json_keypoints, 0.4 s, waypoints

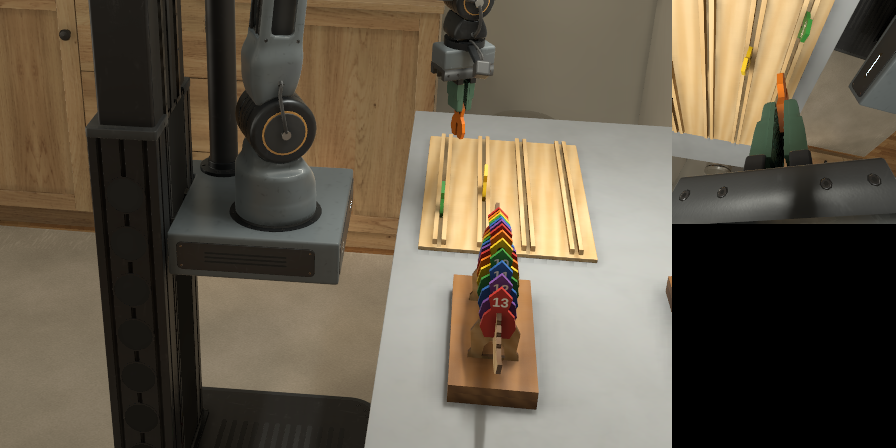R 365 138 207, 0 2 -100, -89 -45 -1, 6. Base. Camera 299 -1675 888, -7 89 -46, 100 9 2
{"arm": {"points": [364.6, 136.1, 327.0, 376.0, 143.7, 207.1, 353.2, 132.1, 206.9]}, "base": [0.0, 0.0, 0.000]}

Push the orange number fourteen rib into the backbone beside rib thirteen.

{"arm": {"points": [370.5, -9.8, 349.9, 378.2, -2.9, 229.9, 363.2, -16.5, 229.9]}}
